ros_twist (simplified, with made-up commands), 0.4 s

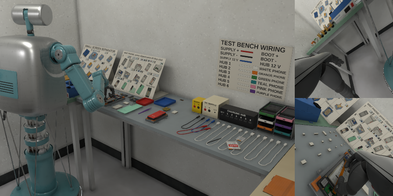R 406 -275 818, 1 0 -100, 100 -7 1, 19, tips 17 23 106, 17 70 108, 6 44 75. L 80 306 720, 0 0 -100, -100 -1 0, 96, tips 15 12 123, 21 -106 124, 4 -106 125. Base. Camera -1157 -1361 1543, 83 42 -36, 45 -89 -1

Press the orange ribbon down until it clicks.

right_twist: {linear: {x: -0.001, y: 0.002, z: -0.001}, angular: {x: 0.00, y: -0.01, z: -0.30}}
right_gripper: {position: 0.019}
right_thumb: {thumb_x: 0.000, thumb_y: 0.000, thumb_z: 0.000}
right_index: {index_x: 0.000, index_y: 0.002, index_z: 0.000}
right_middle: {middle_x: 0.000, middle_y: 0.000, middle_z: 0.000}
left_twist: {linear: {x: 0.000, y: 0.000, z: 0.000}, angular: {x: 0.00, y: 0.00, z: 0.00}}
left_gripper: {position: 0.096}
left_thumb: {thumb_x: 0.000, thumb_y: 0.000, thumb_z: 0.000}
left_index: {index_x: 0.000, index_y: 0.000, index_z: 0.000}
left_middle: {middle_x: 0.000, middle_y: 0.000, middle_z: 0.000}
cmd_vel: {linear: {x: 0.000, y: 0.000}, angular: {z: 0.000}}
